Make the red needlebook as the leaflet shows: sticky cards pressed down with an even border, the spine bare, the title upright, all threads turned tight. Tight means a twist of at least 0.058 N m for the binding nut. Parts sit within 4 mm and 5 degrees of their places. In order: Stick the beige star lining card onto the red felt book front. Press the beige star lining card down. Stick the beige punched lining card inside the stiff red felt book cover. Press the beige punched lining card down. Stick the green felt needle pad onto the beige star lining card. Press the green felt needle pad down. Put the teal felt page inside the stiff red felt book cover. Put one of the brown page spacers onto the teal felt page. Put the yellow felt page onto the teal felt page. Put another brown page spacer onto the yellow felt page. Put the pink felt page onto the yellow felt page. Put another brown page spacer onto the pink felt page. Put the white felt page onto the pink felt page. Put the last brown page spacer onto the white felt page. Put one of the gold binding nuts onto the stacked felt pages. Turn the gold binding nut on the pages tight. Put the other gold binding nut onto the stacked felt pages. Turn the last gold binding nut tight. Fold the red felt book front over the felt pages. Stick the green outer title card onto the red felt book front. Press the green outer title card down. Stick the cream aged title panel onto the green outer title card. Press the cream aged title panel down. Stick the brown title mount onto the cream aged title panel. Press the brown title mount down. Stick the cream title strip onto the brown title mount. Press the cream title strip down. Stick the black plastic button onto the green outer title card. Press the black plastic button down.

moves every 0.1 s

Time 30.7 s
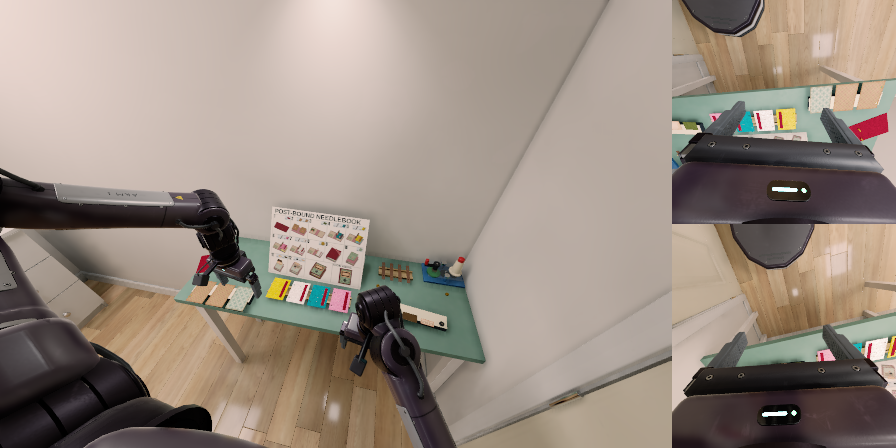C539 R522648310500600500407500537110e551625229 L433639351500600500407500537110e396528301 E521539

R501499499 L500499498
R501501499 L500501498
R500507498e499507502 L501506498e502507502
R500515498e499516502 L501513499e502515501
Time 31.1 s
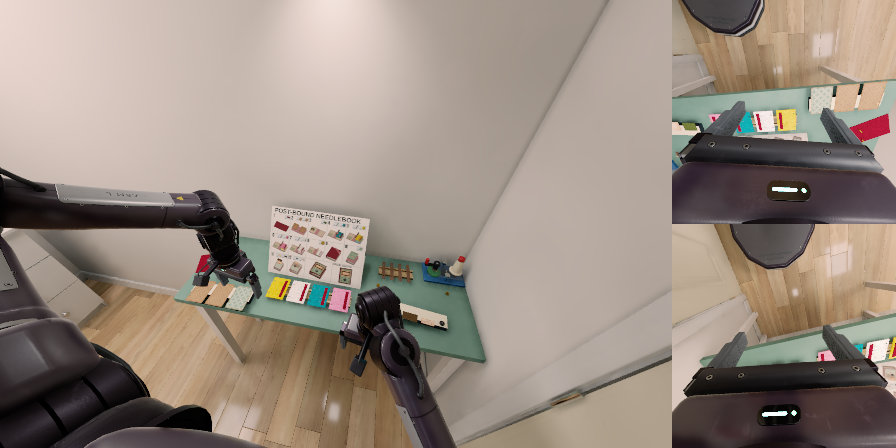C539 R522648310500600500407500537110e551624230 L433640351500600500407500537110e396527301 E521539

R501520499e499521502 L500520498e501521502
R501524499e500521501 L500524499e502522503
R500525499e500521500 L500525499e502522504
R500522499e499520501 L501521499e502521502
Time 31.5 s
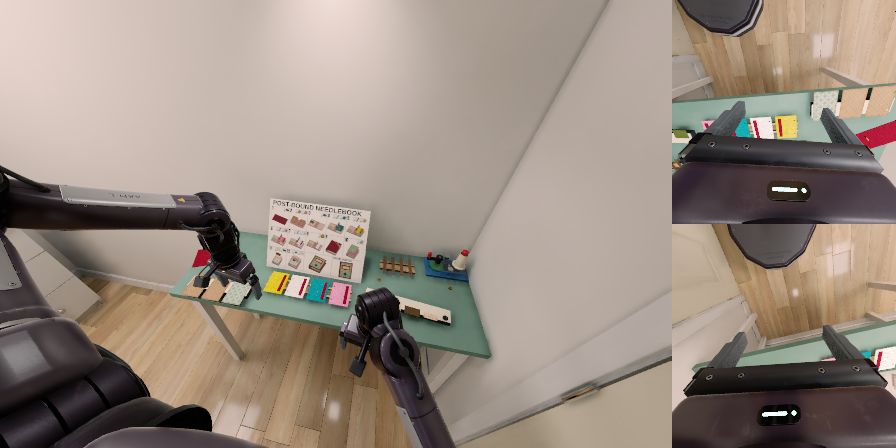C539 R522650310500600500407500537110e551624229 L433641351500600500407500537110e396527302 E521539

R501519498e499520502 L501518498e501520501
R501519498e500520502 L500518498e501520501
R501520498e500520502 L500519498e501520502
R501519499e499519502 L501519499e501520502
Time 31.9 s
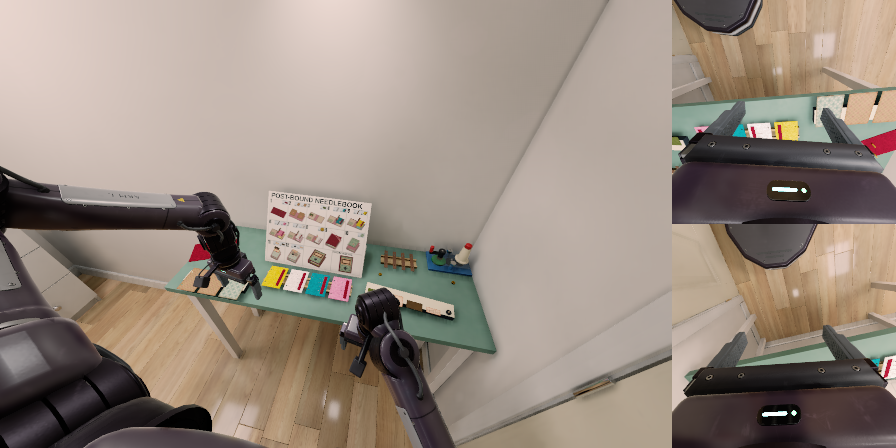C539 R522650310500600500407500537110e551624229 L433641351500600500407500537110e396527302 E521539

R500519499e499519502 L501518499e501520502
R500518499e499519502 L500517499e501519501
R501514499e499519503 L500514498e501518500
R501508499e498515504 L500508498e500513499
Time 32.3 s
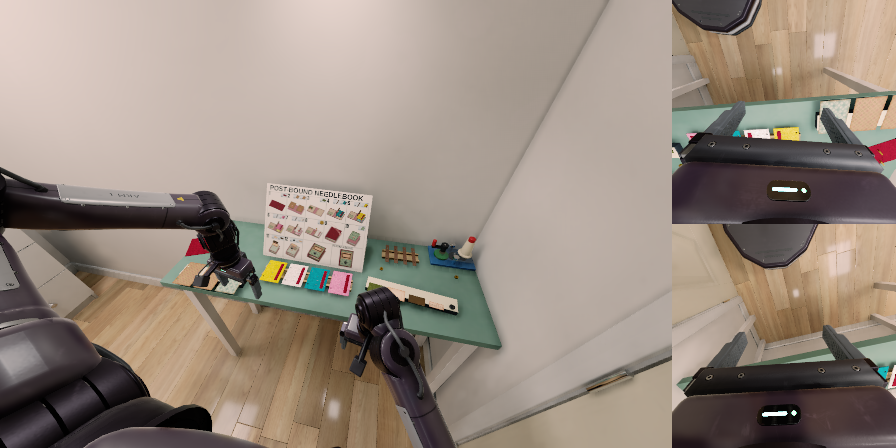C539 R522649310500600500407500537110e551624229 L433640351500600500407500537110e396527301 E521539

hold
L501499498
hold
hold
hold
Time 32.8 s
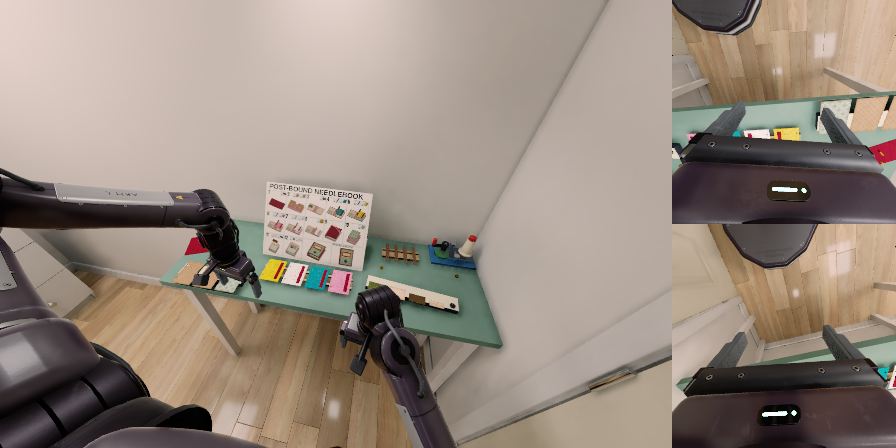C539 R522648310500600500407500537110e551625230 L433639351500600500407500537110e396528301 E521539

B501501501
B504505505
B509512512
R499500500 B515518519
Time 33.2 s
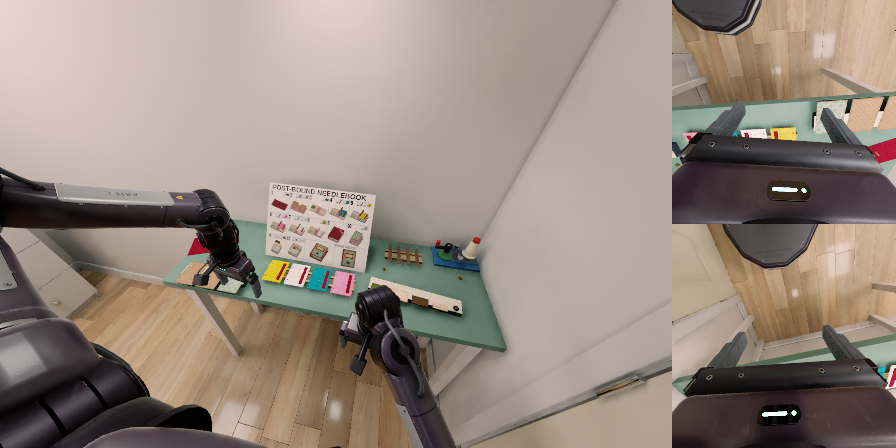C539 R521648310500600500407500537110e550625231 L432639352500600500407500537110e395528302 E521539

B520524525
B524530531
B527536536
B531540541
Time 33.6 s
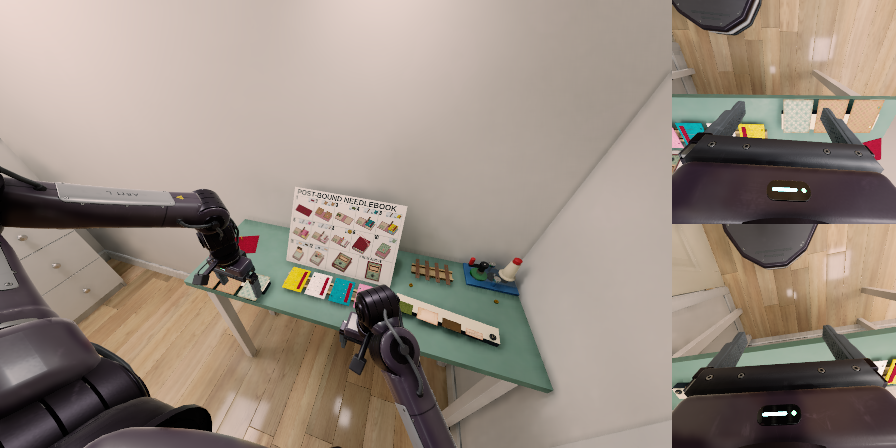C539 R521648310500600500407500537110e550625230 L432639352500600500407500537110e395528301 E521539

B534544545
B536548549
B538551552
B539553554
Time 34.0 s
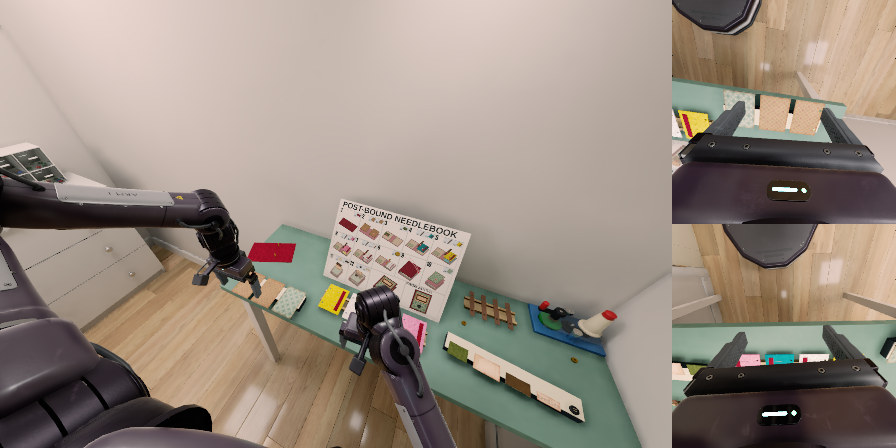C539 R521648310500600500407500537110e550625230 L432639351500600500407500537110e395528301 E521539

B540554555
B541555555
B541555555
B540553554
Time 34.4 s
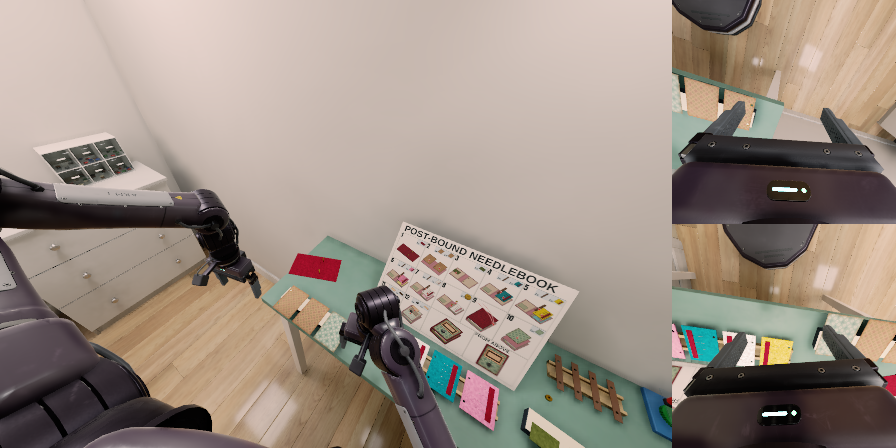C539 R521648309500600500407500537110e551625229 L433639351500600500407500537110e395528301 E521539

B538551553
B537549550
B534545546
B531541542
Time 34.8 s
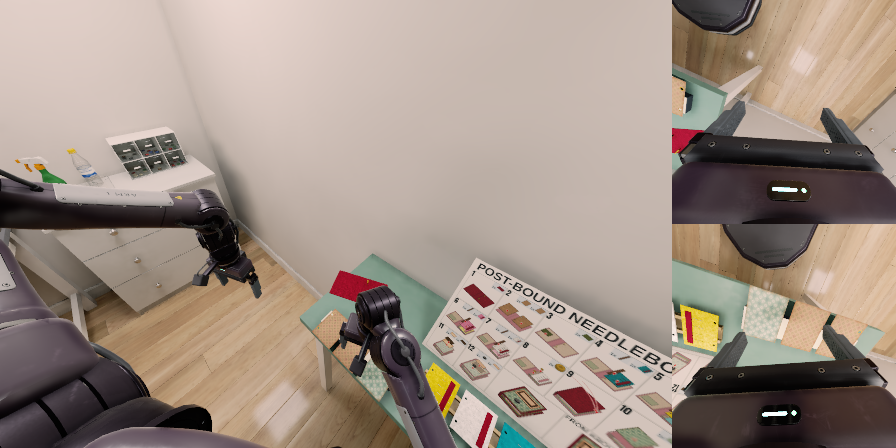C539 R522648309500600500407500537110e551625229 L433639351500600500407500537110e396528300 E521539

B528536538
B525531533
B521526527
B516520520
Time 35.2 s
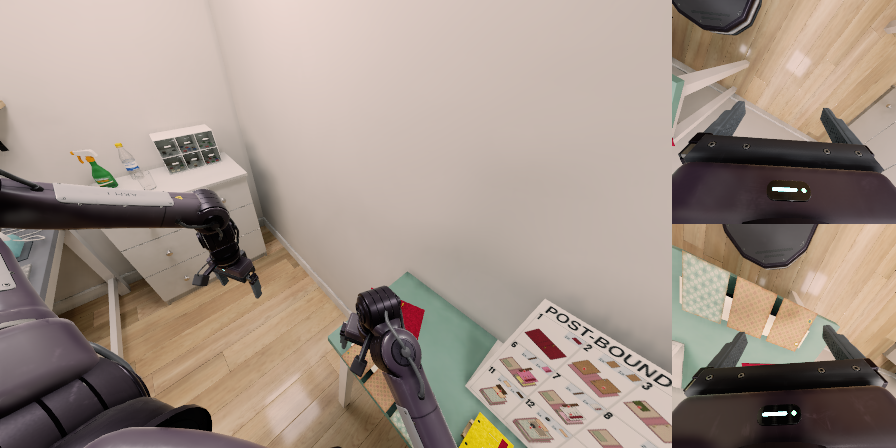C539 R522648309500600500407500537110e551625230 L433639351500600500407500537110e395528301 E521539

B511514514
B506507508
hold
hold
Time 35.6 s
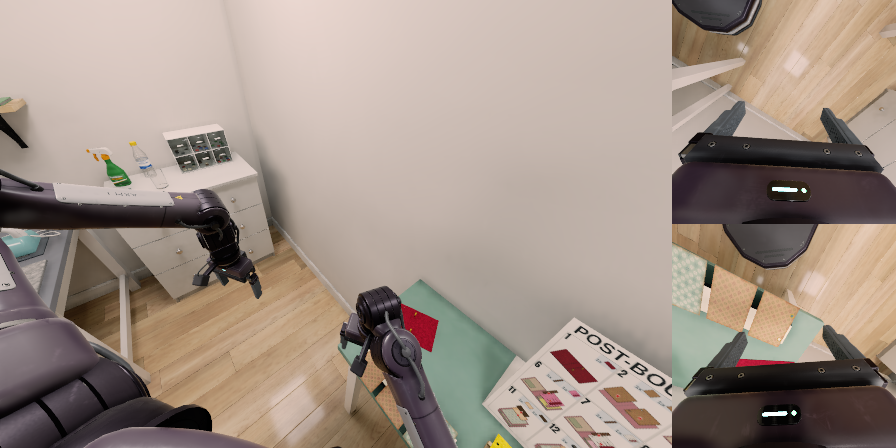C539 R522648309500600500407500537110e552625228 L434639351500600500407500537110e396528300 E521539

hold
hold
hold
hold
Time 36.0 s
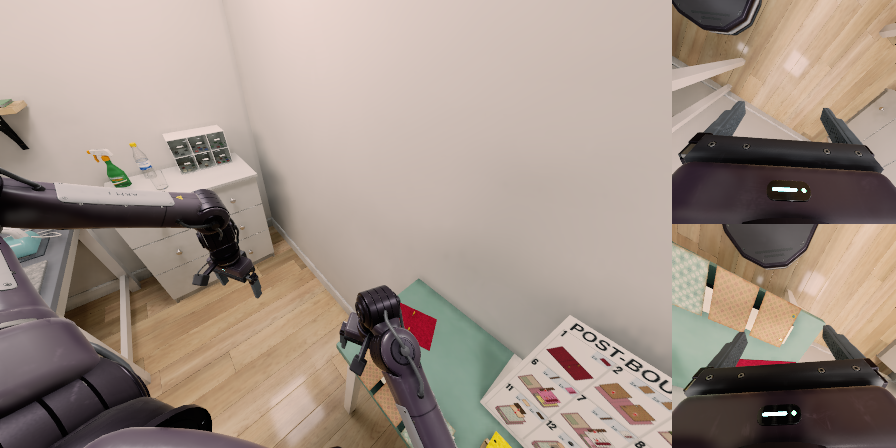C539 R522648310500600500407500537110e551625230 L433639351500600500407500537110e396528301 E521539

hold
hold
hold
hold
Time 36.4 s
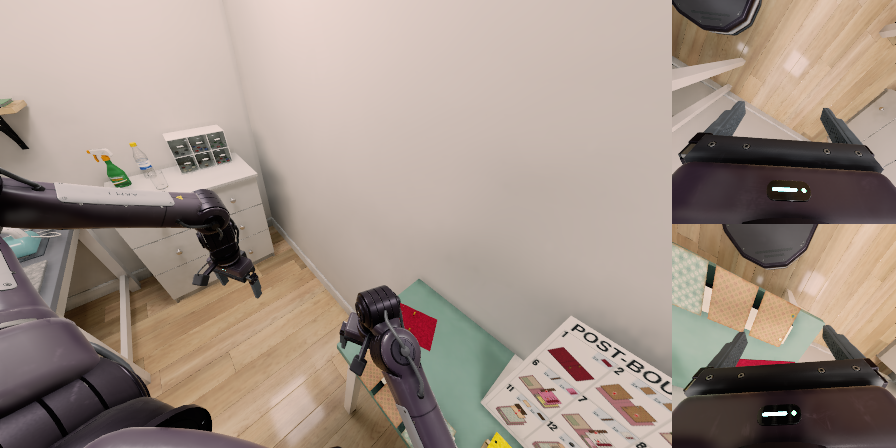C539 R522648310500600500407500537110e551625230 L433639351500600500407500537110e396528301 E521539

hold
L499499498
L497499497500499500500
L495499496
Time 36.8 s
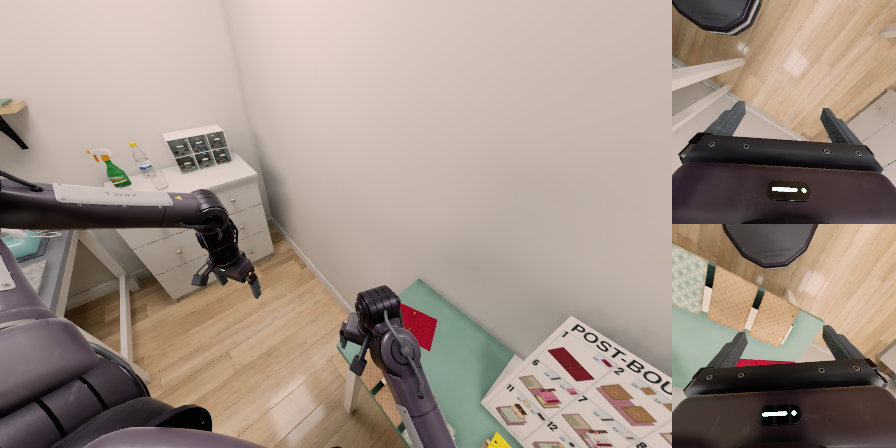C539 R522648310500600500407500537110e551625230 L432639351500600500407500536110e395528300 E521539

L493499496501498501500
L491500494501497501500e496500495
L489500492500497501500e495500493
L489501491500496500500e494502492
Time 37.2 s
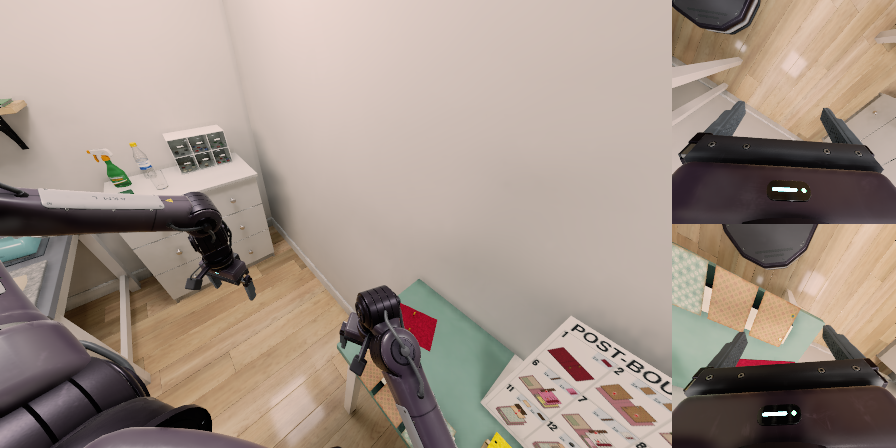C539 R522648310500600500407500537110e551625230 L429640349499600500406499533110e393529297 E521539

L489502489500496500500
L490503488500496500500
L492505486500496500500
L494507484500496500500e490512489
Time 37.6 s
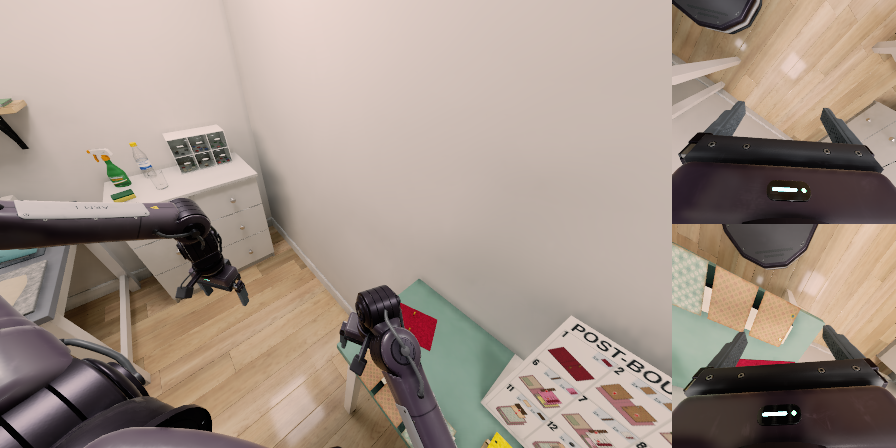C539 R522648310500600500407500537110e551625230 L424642344500600500404500527110e389531293 E521539

L497508483499497499500e489516489
L501509482499498498500e491516490
L505511482499498498500e491518490
L510512481498499497500e493521493
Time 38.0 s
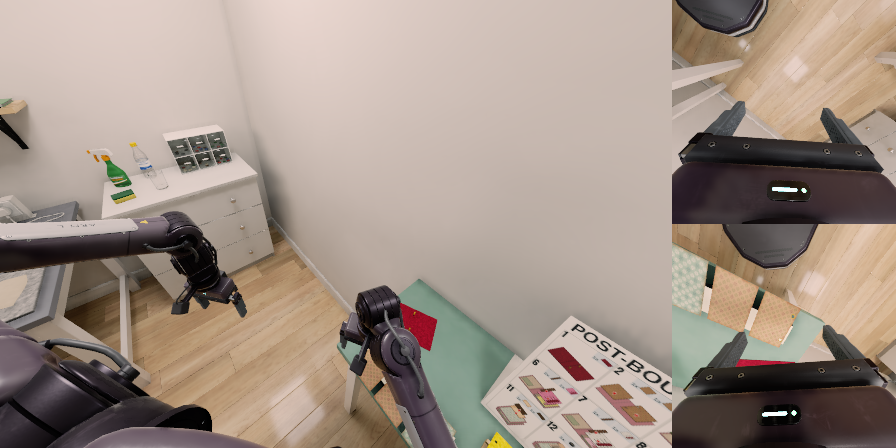C539 R522648310500600500407500537110e551625230 L424646337502600499403502523110e385537288 E521539

L515512481498500497500e494521495
L519512482498501497500e496522498
L522512482498503497500e497525499
L525511483498504497500e499523502
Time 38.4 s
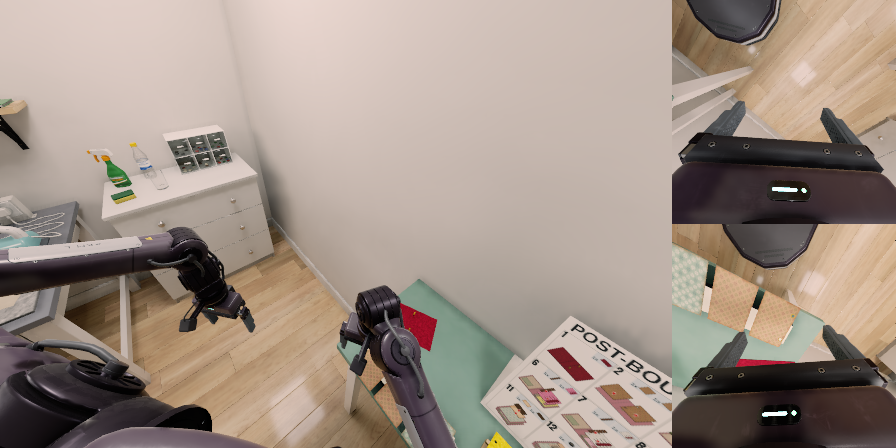C539 R522648310500600500407500537110e551625230 L430652330506600495403507524110e383547286 E521539

L528509484498505497500e502521505
L529507484499506498500
Re499500501 L530506486500507498500e504520508
L529504487500509498500e506517511
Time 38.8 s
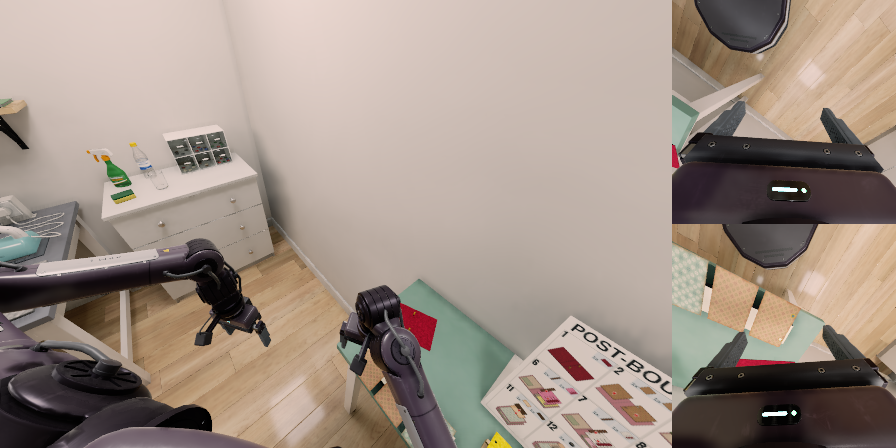C539 R522648310500600500407500537110e551625230 L444656323510599492406512532110e384555288 E521539

L530502488500510498500e508515514
L528501489500510499500e509511516
L524500491501510500500e510509516
L521498492502510501500e510508515
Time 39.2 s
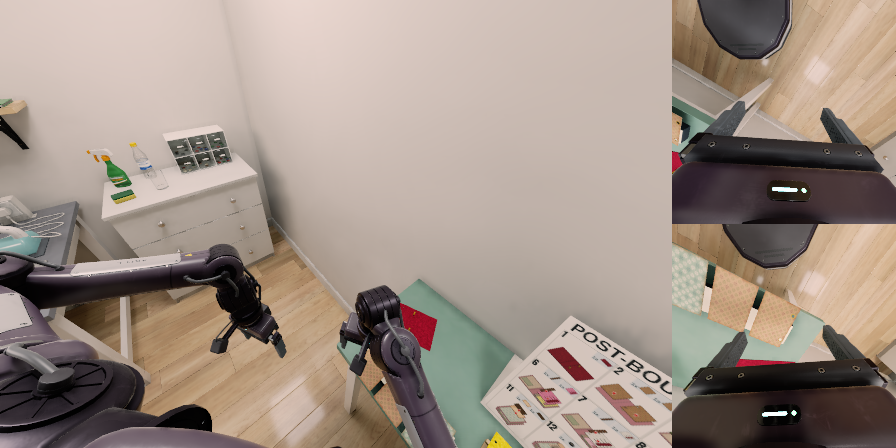C539 R522648310500600500407500537110e551625230 L456657319510599491413513547110e387560295 E521539

L517498492502510501500e510505514
L514497494502510502500e510502515
L512497496503509502500e511499515
L510497497503508502500e509498513
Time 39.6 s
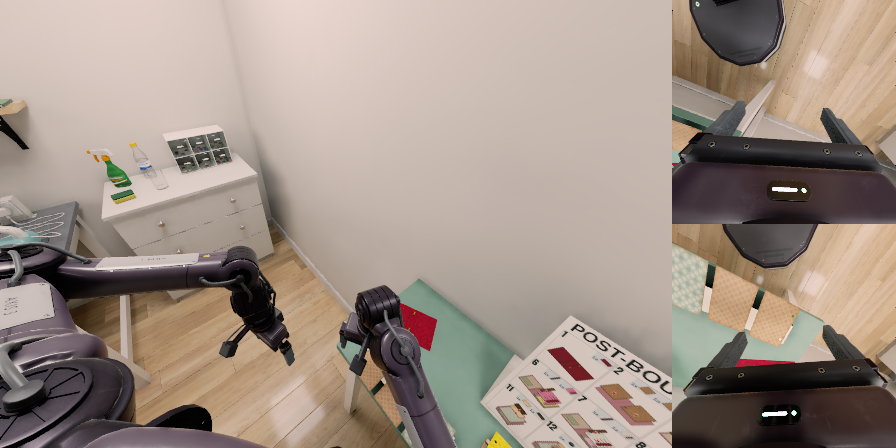C539 R522648310500600500407500537110e551625230 L462656316507600494421509560110e392561301 E521539

L508496497503508502500e509499511
L505496498503507502500e508498509
L503497499502506503500e507497510
L502497499502505502500
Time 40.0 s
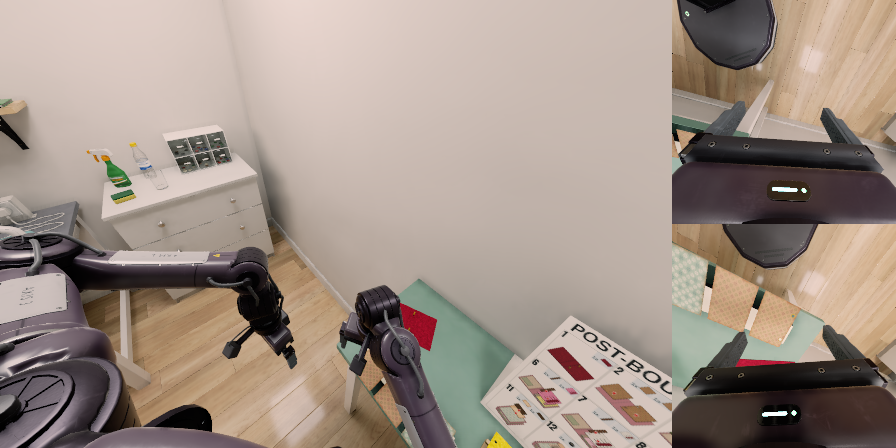C539 R522648310500600500407500537110e551625230 L464655316503600497427505568110e395560306 E521539

L502497500502504502500e504497506
L501498499502503502500
L501498499501502501500
hold
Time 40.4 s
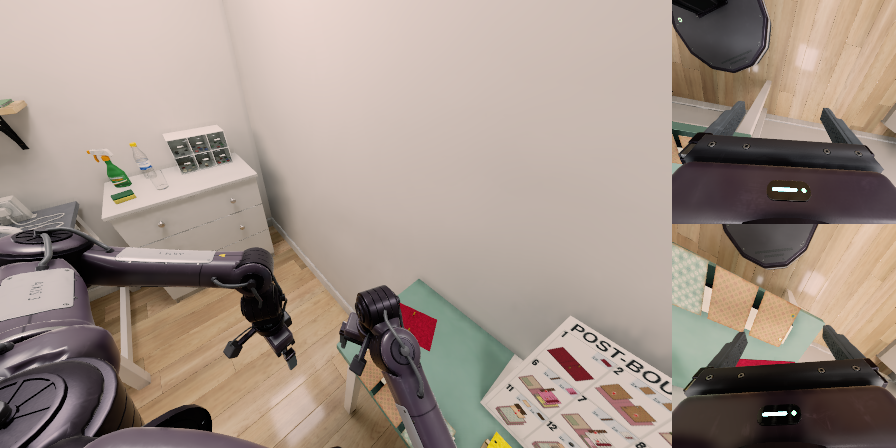C539 R521648310500600500407500537110e551625230 L465654316500600499431501572110e397560307 E521539

hold
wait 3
L501499498
hold
L501499498
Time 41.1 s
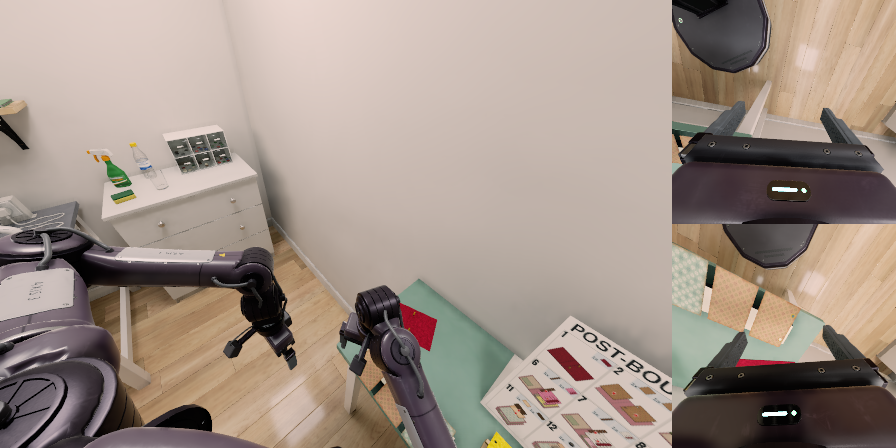C539 R522648310500600500407500537110e551625230 L465654316500600499431501572110e397560307 E521539

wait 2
E496501
E478505
E448513
E414521
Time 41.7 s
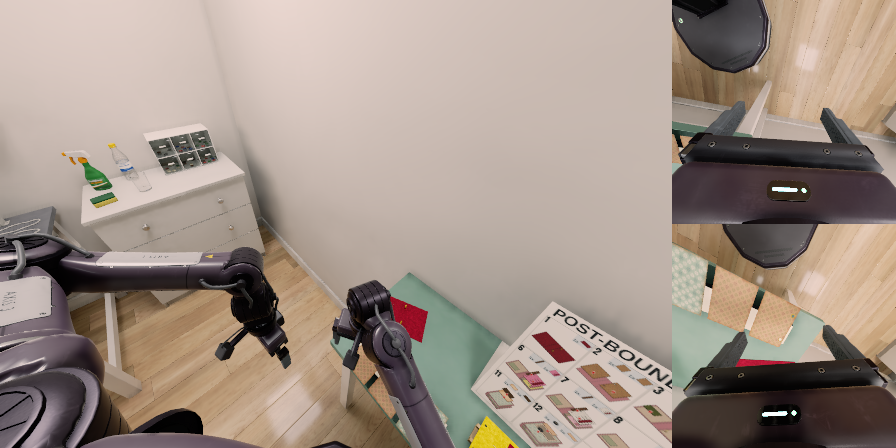C540 R515648311500600500404500529110e551625234 L458654313500600499425501566110e391559298 E516541

E387528
E373531
E376531
E394526
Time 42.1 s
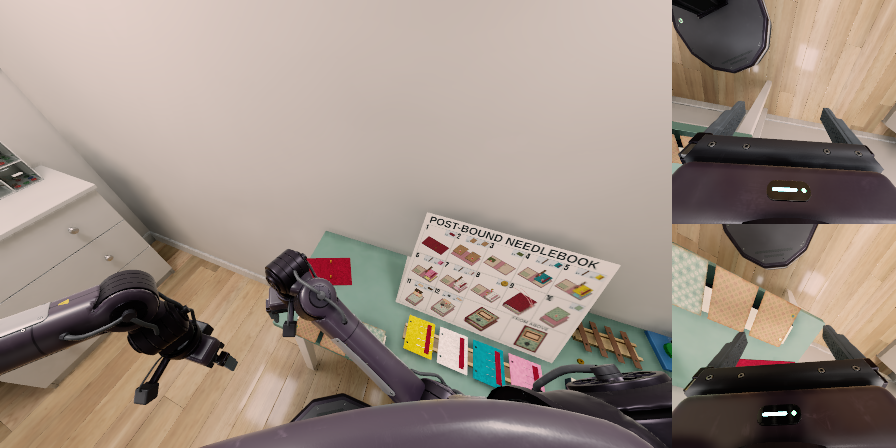C548 R474646310500600500403500477110e543622260 L424652282501600500402501520110e372557237 E486548

E425519
hold
hold
hold
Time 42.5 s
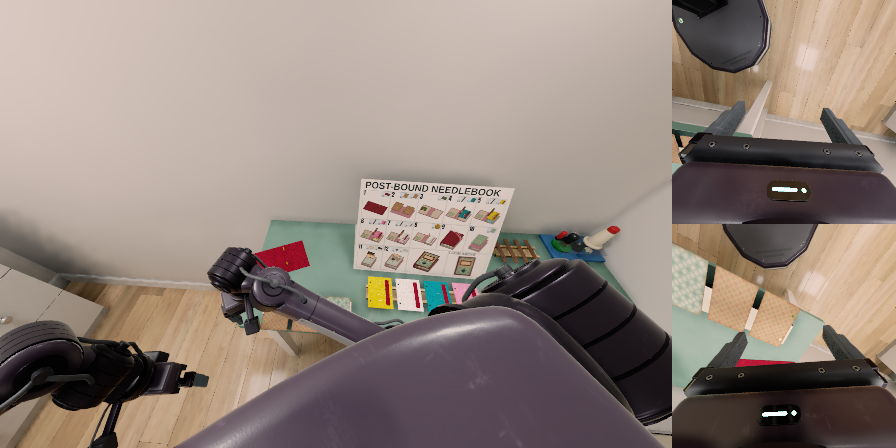C551 R456645301500600500411500454110e535621271 L414651262501600500400501495110e376556205 E472552

hold
hold
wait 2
R505499509500507500500
R510499520500514500500
